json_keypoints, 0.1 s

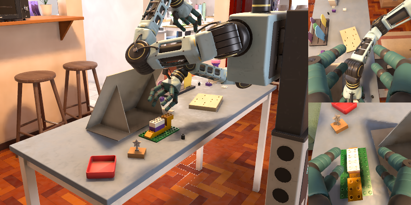R 424 151 926, 8 78 -62, 99 -10 0, 61, tips 19 -39 131, 19 38 131, -19 38 131, -19 -38 131. L 385 -19 1234, -4 -71 -71, -100 5 1, 44, tips 19 30 131, 19 -30 131, -19 -30 131, -19 30 131. Base. Camera -325 1104 1353, 60 -73 -33, -78 -63 -1
{"right": {"points": [414.4, 57.3, 1000.3, 383.7, 155.2, 926.2, 463.9, 147.2, 926.1], "thumb": [18.6, -38.6, 131.2], "index": [18.6, 38.2, 130.9], "middle": [-18.6, 38.2, 131.2], "ring": [-18.6, -37.8, 131.4]}, "left": {"points": [389.6, 66.3, 1318.4, 352.6, -17.0, 1234.1, 416.4, -20.2, 1233.5], "thumb": [18.6, 30.1, 131.4], "index": [18.6, -29.9, 131.3], "middle": [-18.6, -29.7, 130.9], "ring": [-18.6, 29.7, 131.1]}, "base": [0.0, 0.0, 0.000]}

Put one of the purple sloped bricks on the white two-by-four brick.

{"right": {"points": [404.1, -11.2, 993.5, 393.5, 93.2, 922.5, 471.1, 68.6, 921.4], "thumb": [18.6, -38.9, 131.2], "index": [18.6, 38.8, 130.9], "middle": [-18.6, 38.9, 131.2], "ring": [-18.6, -38.4, 131.4]}, "left": {"points": [388.9, 64.2, 1318.7, 352.1, -18.9, 1234.2, 415.6, -22.1, 1233.6], "index": [18.6, -30.0, 131.3], "middle": [-18.6, -29.3, 131.6], "ring": [-18.6, 29.4, 131.1]}, "base": [0.1, 0.1, 0.000]}
